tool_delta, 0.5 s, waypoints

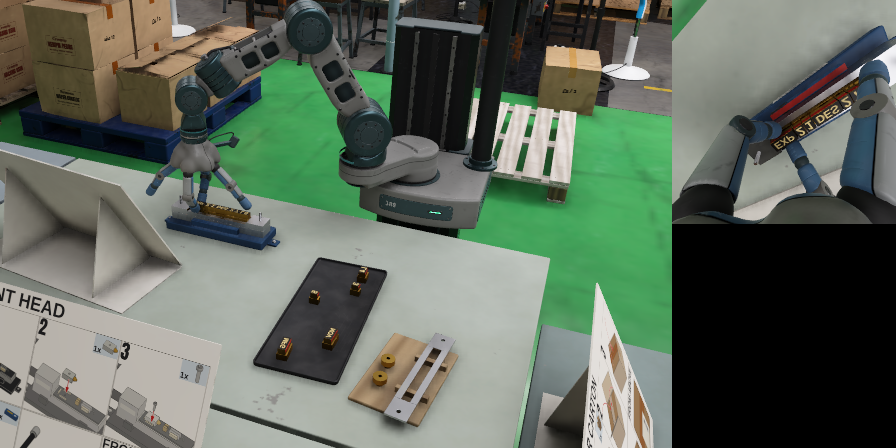R -294 786 1441, -1 100 0, -21 0 -98, 16, tips 0 -18 157, 118 0 143, 0 18 157, -118 0 142. Base. Camera 1703, 2 50 87, 100 -4 0

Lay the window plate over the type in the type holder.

R500501499500500500514t500492500i505500495m500507500r494500497 B500500500
